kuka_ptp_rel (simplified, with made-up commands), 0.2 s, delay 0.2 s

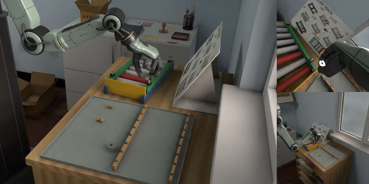R joints -18 14 102 11 -80 -16, 609 232 129, 2 1 -100, 82 58 2, 19, tips 20 38 148, 31 74 149, 9 77 150, -14 52 67. Torso joints 758. Base. Camera 1153 -718 668, -45 74 -49, 84 54 4

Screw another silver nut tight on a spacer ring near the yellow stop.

PTP_REL {A1 0.21, A2 1.60, A3 -2.67, A4 4.62, A5 -1.20, A6 -7.80}
GRIP(4.3)
SET_thumb({thumb_x -1.0, thumb_y -0.7, thumb_z -0.1})
SET_middle({middle_x 0.2, middle_y -1.0, middle_z -0.3})
